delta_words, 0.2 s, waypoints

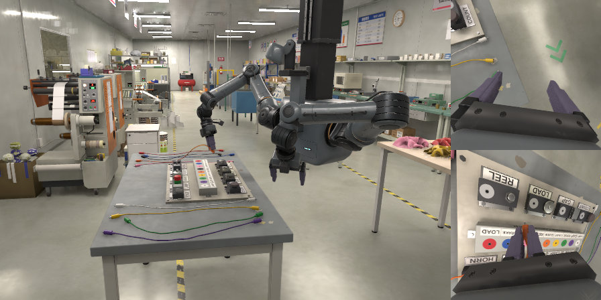R -72 451 1837, 22 92 -32, 51 -39 -77, 13. L 236 410 1195, 19 87 46, 92 0 -38, 94. Base. Camera 1408, 0 24 97, 100 -1 0

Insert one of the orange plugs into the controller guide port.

R left 9 near 29 tipnear 3 ccw 6 tipleft 7 close 13 L right 0 B500500500
